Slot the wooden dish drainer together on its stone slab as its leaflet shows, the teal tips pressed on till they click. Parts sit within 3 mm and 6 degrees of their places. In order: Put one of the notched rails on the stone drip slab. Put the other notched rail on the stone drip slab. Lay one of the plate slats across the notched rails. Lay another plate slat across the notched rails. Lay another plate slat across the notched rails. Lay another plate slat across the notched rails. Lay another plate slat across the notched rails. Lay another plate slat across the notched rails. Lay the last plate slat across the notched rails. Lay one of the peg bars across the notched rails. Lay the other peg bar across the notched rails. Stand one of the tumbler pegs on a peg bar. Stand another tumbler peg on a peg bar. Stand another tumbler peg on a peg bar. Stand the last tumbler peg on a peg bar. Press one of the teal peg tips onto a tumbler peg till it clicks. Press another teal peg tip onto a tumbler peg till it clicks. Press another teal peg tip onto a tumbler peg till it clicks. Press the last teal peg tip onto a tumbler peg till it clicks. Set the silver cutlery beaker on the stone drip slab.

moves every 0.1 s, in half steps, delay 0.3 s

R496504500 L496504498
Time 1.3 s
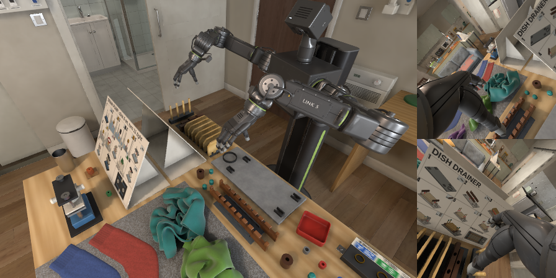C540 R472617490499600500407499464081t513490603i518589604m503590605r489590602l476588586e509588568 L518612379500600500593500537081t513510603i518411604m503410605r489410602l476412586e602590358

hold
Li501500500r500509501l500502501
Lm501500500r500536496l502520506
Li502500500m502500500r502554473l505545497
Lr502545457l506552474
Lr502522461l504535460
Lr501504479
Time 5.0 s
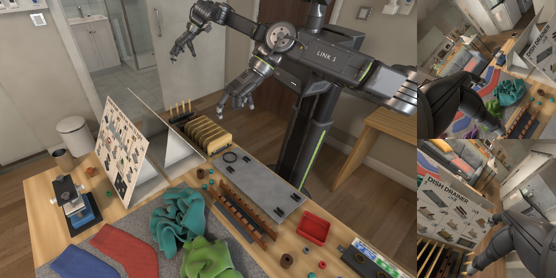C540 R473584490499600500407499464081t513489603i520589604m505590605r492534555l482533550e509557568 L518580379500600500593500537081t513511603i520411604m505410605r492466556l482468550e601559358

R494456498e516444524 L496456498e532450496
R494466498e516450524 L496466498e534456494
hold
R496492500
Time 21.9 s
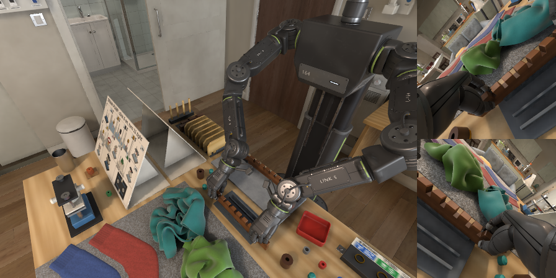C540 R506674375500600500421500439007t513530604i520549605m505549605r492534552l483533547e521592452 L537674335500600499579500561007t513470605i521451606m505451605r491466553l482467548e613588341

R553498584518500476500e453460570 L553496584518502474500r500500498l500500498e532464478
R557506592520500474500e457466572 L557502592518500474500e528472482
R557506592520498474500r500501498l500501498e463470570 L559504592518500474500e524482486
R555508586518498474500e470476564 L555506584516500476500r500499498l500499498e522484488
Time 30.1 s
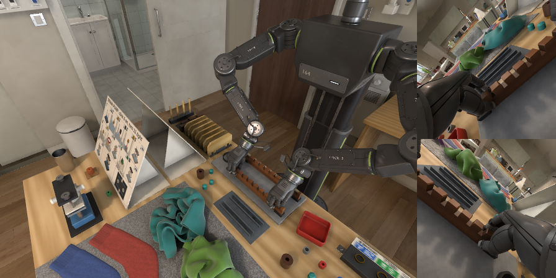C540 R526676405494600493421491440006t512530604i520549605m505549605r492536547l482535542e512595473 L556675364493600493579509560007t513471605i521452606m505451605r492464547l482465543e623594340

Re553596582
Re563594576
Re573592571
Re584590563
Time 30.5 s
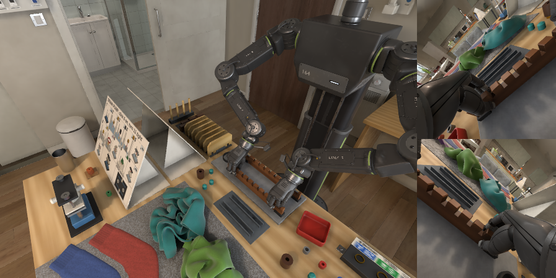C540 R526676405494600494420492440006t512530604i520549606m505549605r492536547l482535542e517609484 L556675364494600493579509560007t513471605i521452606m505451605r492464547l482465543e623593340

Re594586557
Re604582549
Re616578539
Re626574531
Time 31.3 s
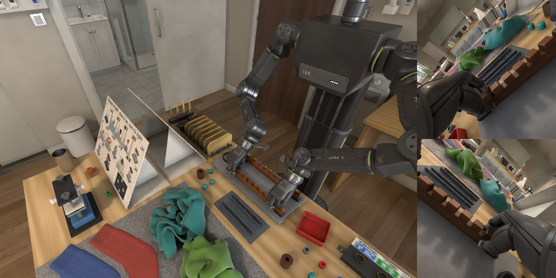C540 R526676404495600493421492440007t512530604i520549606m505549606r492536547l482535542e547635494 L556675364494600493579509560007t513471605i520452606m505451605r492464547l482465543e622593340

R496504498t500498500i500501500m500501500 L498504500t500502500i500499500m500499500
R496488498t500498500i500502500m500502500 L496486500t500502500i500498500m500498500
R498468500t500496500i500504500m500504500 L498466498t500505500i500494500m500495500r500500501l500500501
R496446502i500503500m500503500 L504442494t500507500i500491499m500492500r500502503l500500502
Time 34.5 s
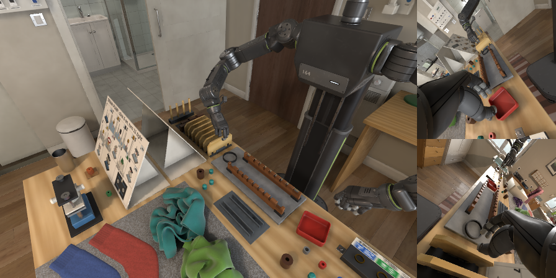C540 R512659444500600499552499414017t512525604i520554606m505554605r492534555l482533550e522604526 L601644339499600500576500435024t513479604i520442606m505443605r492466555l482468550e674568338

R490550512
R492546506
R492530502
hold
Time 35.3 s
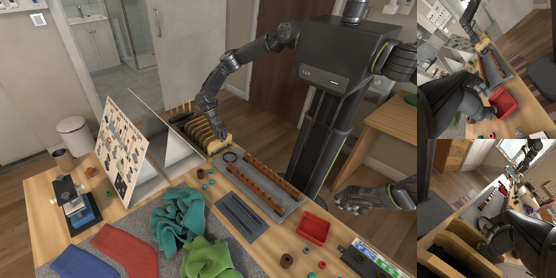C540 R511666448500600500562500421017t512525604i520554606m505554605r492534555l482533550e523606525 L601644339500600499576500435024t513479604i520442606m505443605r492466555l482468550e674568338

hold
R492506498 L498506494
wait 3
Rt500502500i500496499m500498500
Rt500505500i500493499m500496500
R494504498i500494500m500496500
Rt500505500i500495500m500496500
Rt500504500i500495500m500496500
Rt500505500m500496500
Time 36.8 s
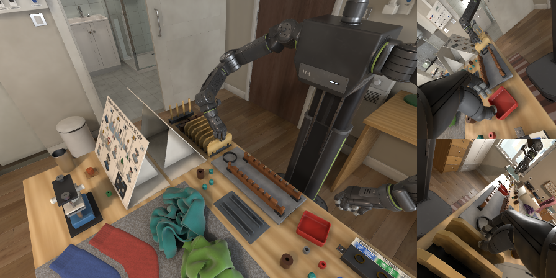C540 R511666448500600500562500421005t512529605i521547606m505547605r492534555l482533550e523606525 L601644339500600499576500435024t513479604i520442606m505443605r492466555l482468550e674568338

Rt502521493i498491497m500496497l500500498
Ri498490496m499493496r500500497l501500498
Ri497489495l501500498
Rr500500498l501500498
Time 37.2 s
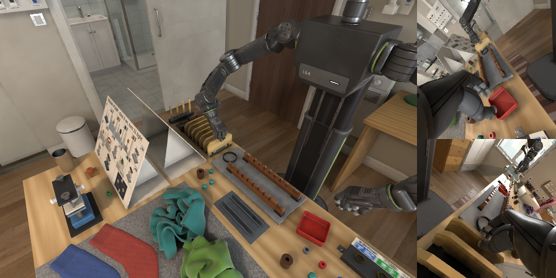C540 R511666448500600500562500421003t513531605i520547606m506547605r492534554l482533549e523606525 L601644339500600499576500435024t513479604i520442606m505443605r492466555l482468550e674568338

Rr500500498l500500498
hold
Rr500500498l500500498
hold
R492502500r500500498l500501498
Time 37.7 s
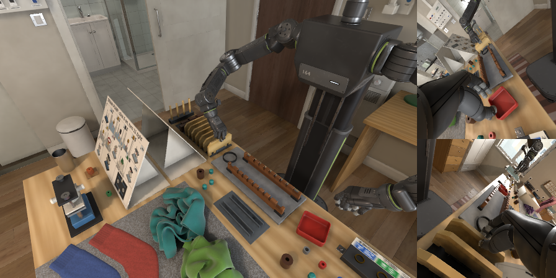C540 R511666448500600500562500421003t512531605i519546606m505547605r492534551l483533546e523606525 L601644339500600499576500435024t513479604i520442606m505443605r492466555l482468550e674568338

R494484500
R494460496
R504442482r499501499l500501499
R518434462 L500504496
R538446436
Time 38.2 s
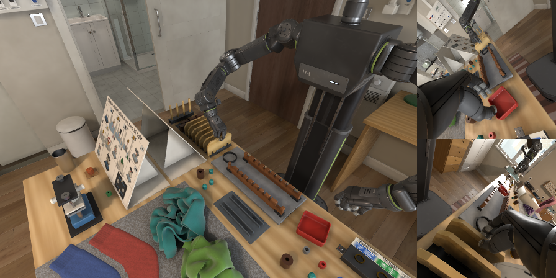C540 R511663448500600500562500421003t512531605i519546606m504547605r492534549l482534544e523605525 L601644339500600499576500435024t513479604i520442606m505443605r492466555l482468550e674568338

R553462414498500498500
R563476398r500501499l500501499e492512468
R567482392496500496500
R567484390
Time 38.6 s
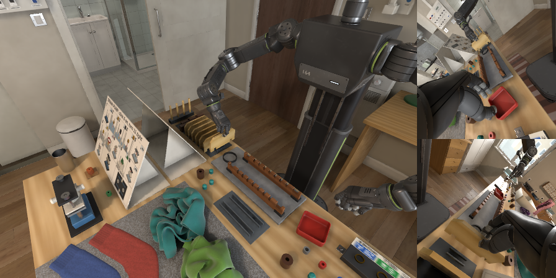C540 R517653440499600500562500421003t512531605i519546606m504547605r491535548l482534543e520604522 L601644339500600499576500435024t513479604i520442606m505443605r492466555l482468550e674568338

R567484392
R565486398496502498500
R557488408
R540506434
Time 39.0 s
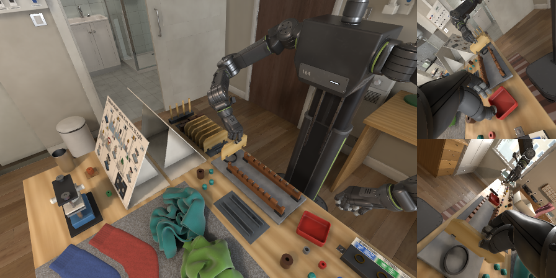C540 R529649422501600499562498421003t512531605i519546606m504547605r492535547l482535542e519610508 L601644339500600499576500435024t513479604i520442606m505443605r492466555l482468550e674568338

R522520458
R508526480
hold
hold
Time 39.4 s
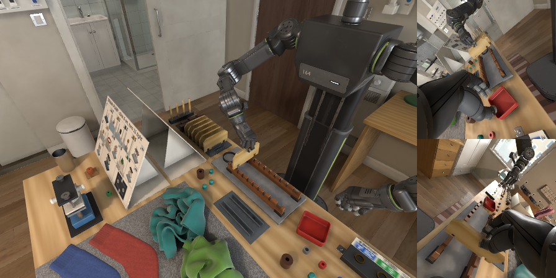C540 R537649410502600497561497421003t512531605i519546606m504547605r492535547l482535542e520613498 L601644339500600499576500435024t513479604i520442606m505443605r492466555l482468550e674568338

hold
hold
Ri499491497r500501500l501499502
hold
Rl501499502
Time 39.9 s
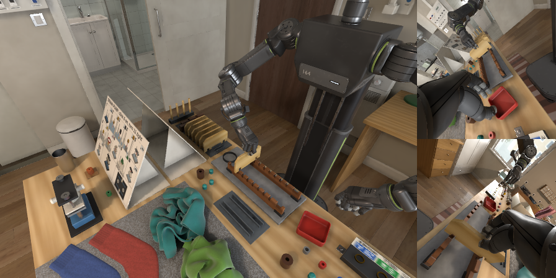C540 R538651409502600497561497421003t512531605i519546606m504547605r492535547l482535542e521614497 L601644339500600499576500435024t513479604i520442606m505443605r492466555l482468550e674568338

Rl501499502
hold
Rl501499502
hold
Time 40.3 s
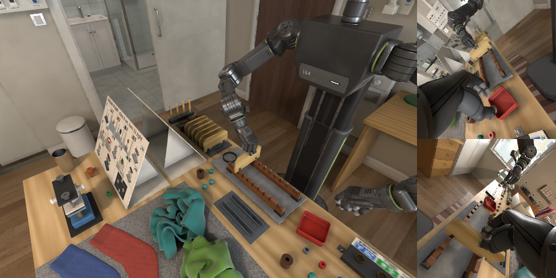C540 R538651409502600497561497421003t512531605i520546606m505547605r492536547l483533546e521614497 L601644339500600499576500435024t513479604i520442606m505443605r492466555l482468550e674568338

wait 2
R494508500500504500500
R496514502500508500500
R496518504
R496522502
R496524500
R494524498
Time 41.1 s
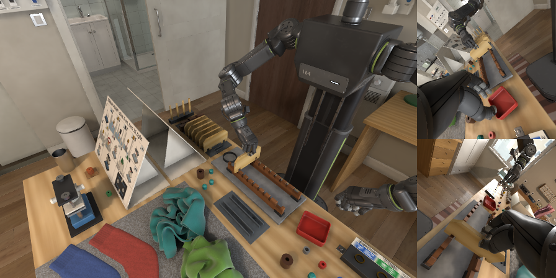C540 R538652409501600497559497419003t512531605i520546606m505547605r492536547l483533546e521615498 L601644339500600499576500435024t513479604i520442606m505443605r492466555l482468550e674568338

R494524498
R494522496502500500500
R496524496504500500500
R496526494506500500500
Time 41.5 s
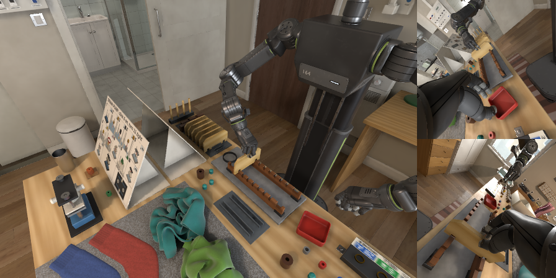C540 R538655409502600497558497419003t512531605i520546606m505547605r492536547l483533546e522616499 L601644339500600499576500435024t513479604i520442606m505443605r492466555l482468550e674568338

R496526496
R494522496504500500500
hold
hold
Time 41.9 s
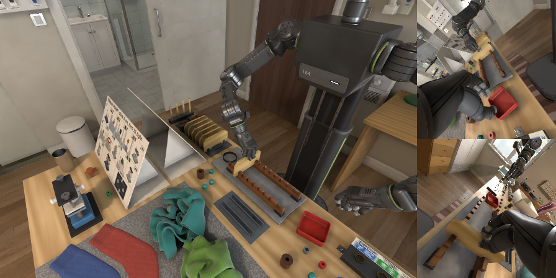C540 R538658409502600499558499419003t512531605i520546606m505547605r492536547l483533546e523617497 L601644339500600499576500435024t513479604i520442606m505443605r492466555l482468550e674568338

R496506498
hold
hold
hold
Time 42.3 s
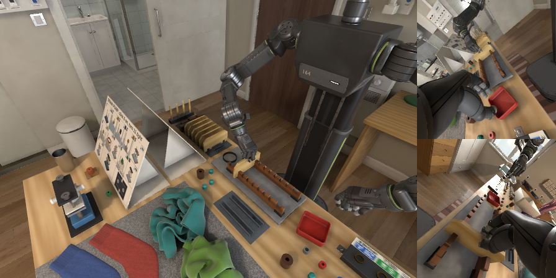C540 R538660409501600500558499419003t512531605i520546606m505547605r492536547l483533546e523617496 L601644339500600499576500435024t513479604i520442606m505443605r492466555l482468550e674568338

R494504498t502513495i498493497m500495497l500499501
Rt501505499i499498499m500498499
Rt500499500i500501500m500501500l500501500
R494500498t500499500i500501500m500501500l500501499
R494486500t500498500i500502500m500502500
R490472506t500498500i500502500m500502500
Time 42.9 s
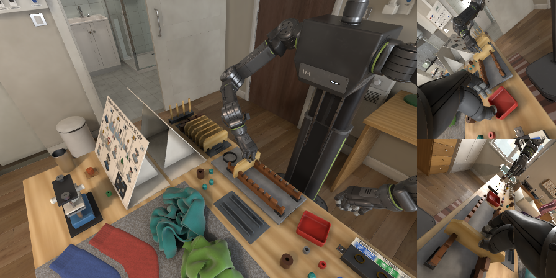C540 R538660409501600500558499419005t512530605i520547606m505548605r492536547l482532547e523617496 L601644339500600499576500435024t513479604i520442606m505443605r492466555l482468550e674568338

R478472524t500495500i500507500m500505500r500499501l501500501
R462484546m500505500r500500503l500500501
R445500570t501497499i500504499m500503500r500499504
R433508588500498500500l500500501
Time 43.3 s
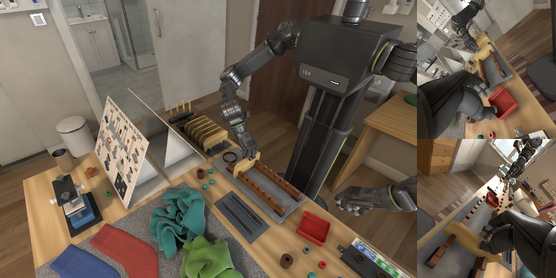C540 R537655410501600500558499419011t512527605i520550606m505551605r492536547l482533546e522615498 L601644339500600499576500435024t513479604i520442606m505443605r492466555l482468550e674568338

R425512597r500498504l500500501
R421512601502496500500m501500500r500499504l500500501
R421512603r500499503l500500501
R421514603l500500501
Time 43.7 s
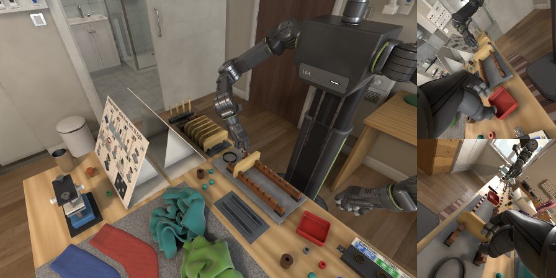C540 R528655423501600500559499419017t512525604i520554605m505554605r492535552l482533547e521611510 L601644339500600499576500435024t513479604i520442606m505443605r492466555l482468550e674568338

R421514601500498502500r500500501l500500501
R421516599r500500501l500500501
R429520587
R441532572l501500501
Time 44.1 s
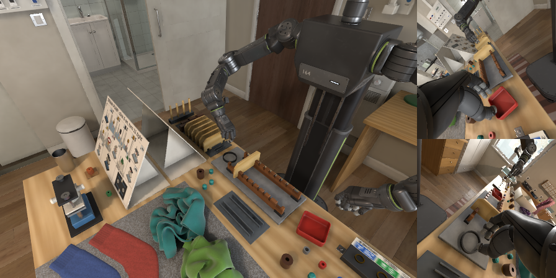C540 R516657441501600500560499420017t513524604i520554605m506554605r492534555l482533549e521605522 L601644339500600499576500435024t513479604i520442606m505443605r492466555l482468550e674568338

R460546546
R476554524
R488542508
R492526502
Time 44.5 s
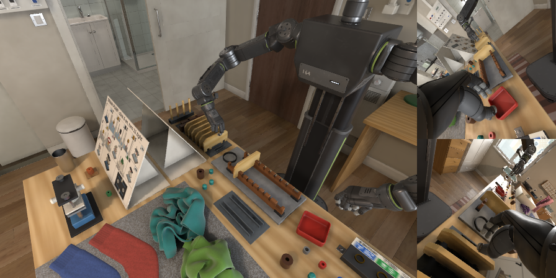C540 R507661454501600500560499420017t513524604i520554605m506554605r492534555l482533550e522602528 L601644339500600499576500435024t513479604i520442606m505443605r492466555l482468550e674568338

hold
R494508498
hold
R494506498
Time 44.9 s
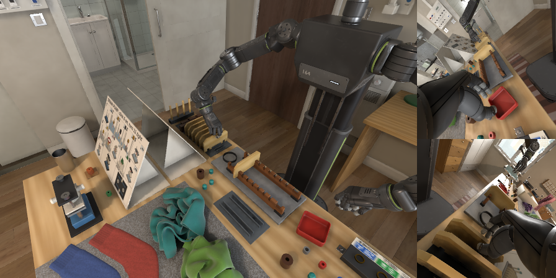C540 R506665455500600500560500420017t513524604i520554605m506554605r492534555l482533550e523603527 L601644339500600499576500435024t513479604i520442606m505443605r492466555l482468550e674568338

Rt500504500i500496500m500495500
R494508498
Ri500496500
Rt500503500i500496500m500495500
Rt500503500i500496500m500495500
Rt500503500i500496500m500495500
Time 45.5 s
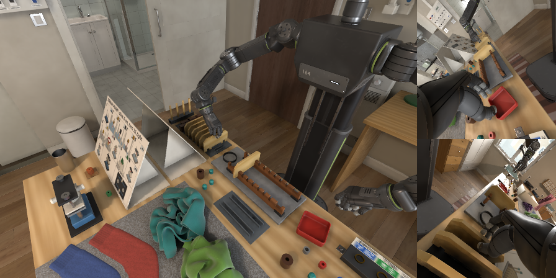C540 R506666455500600500560500420010t513527604i520551605m506550605r492534555l482533550e523604527 L601644339500600499576500435024t513479604i520442606m505443605r492466555l482468550e674568338

Rt500499500i500495500m499500500
Ri500495500
R494494498t500502500i500499500m500498499
R494470498t501510497i499498498m500495498r500500499
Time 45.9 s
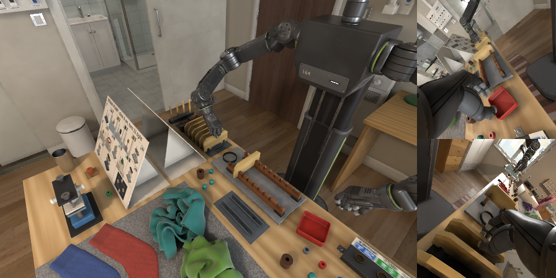C540 R506666455500600500560500420006t513528605i520547605m506546606r492534555l482533550e523604527 L601644339500600499576500435024t513479604i520442606m505443605r492466555l482468550e674568338

R502446488t502517495i498496498m500492497r500500497l500500498
R516428468500498500500t502519493i498493497m499491496e494450536
R534428442t501517494
R551440418498500498500i498491496r500500498l501500498
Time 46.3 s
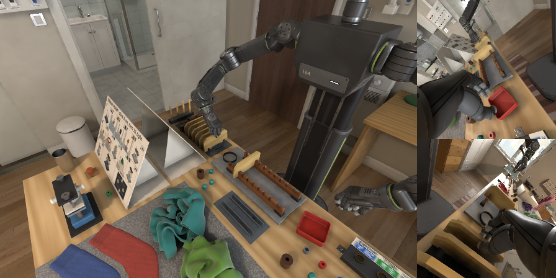C540 R506663454500600500560500420005t513529604i520546605m506546605r492534555l482533550e523602528 L601644339500600499576500435024t513479604i520442606m505443605r492466555l482468550e674568338

R561454402r500500498
R567460394r500500498l501500498
R569462393498500498500
R571462393496500498500i498492497r500500498l500500498
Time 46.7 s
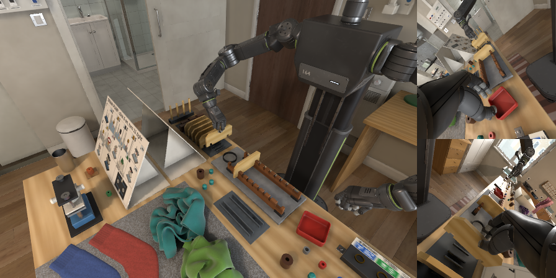C540 R513651445500600500561500421003t513530604i520546605m505545605r492534552l483533547e520601524 L601644339500600499576500435024t513479604i520442606m505443605r492466555l482468550e674568338

R569462393496500498500
R569462393
R569466393496500498500i499492497r500501498l500501499e487504428
R567474396e485496426
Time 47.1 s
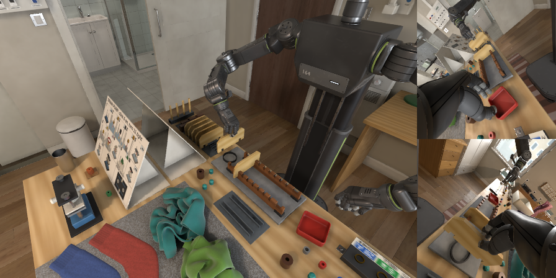C540 R525644427501600499561499421003t513530604i519546605m505545605r492534550l483533545e518606512 L601644339500600499576500435024t513479604i520442606m505443605r492466555l482468550e674568338

R557500410e494502440
R540538434e508516462
R524566458e518526488
R510580480t501516494r499501499l500501499e520528508
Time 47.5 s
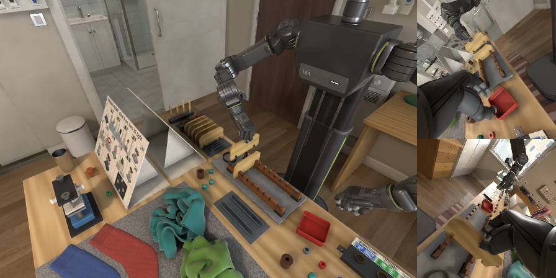C540 R537638410502600498561497421003t513530604i520546605m505545605r492534548l482534544e516608496 L601644339500600499576500435024t513479604i520442606m505443605r492466555l482468550e674568338

R500566492
R496544498
hold
R494510498
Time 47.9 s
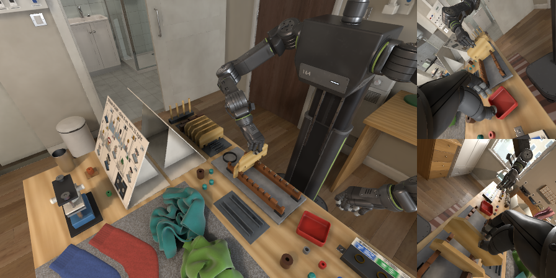C540 R542647403503600498561497421003t513530604i520546605m505545605r492535547l482535543e519612492 L601644339500600499576500435024t513479604i520442606m505443605r492466555l482468550e674568338

hold
hold
Rm499491495r500501500l501499502
hold
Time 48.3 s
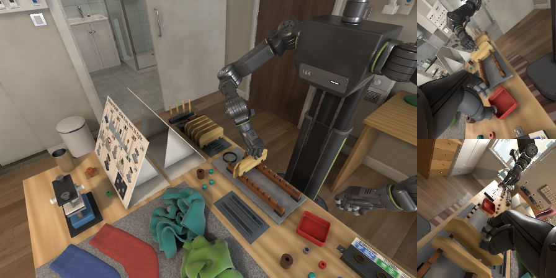C540 R542651403502600497561496421003t513530604i520546605m505545605r491535547l482535543e519613492 L601644339500600499576500435024t513479604i520442606m505443605r492466555l482468550e674568338

hold
Rl501499502
hold
hold
hold
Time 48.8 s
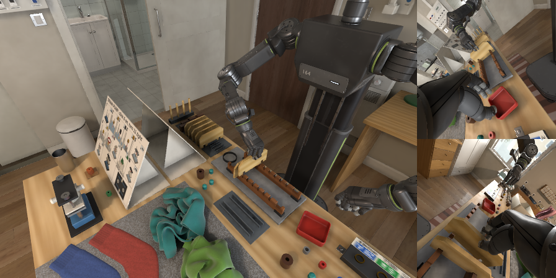C540 R542651403502600497561496421003t513530604i520546605m504545605r491536547l483533546e519613492 L601644339500600499576500435024t513479604i520442606m505443605r492466555l482468550e674568338

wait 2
R494508496500494498500
R492512494500488498500
R492516494
R494520496
R494522498
R494524498
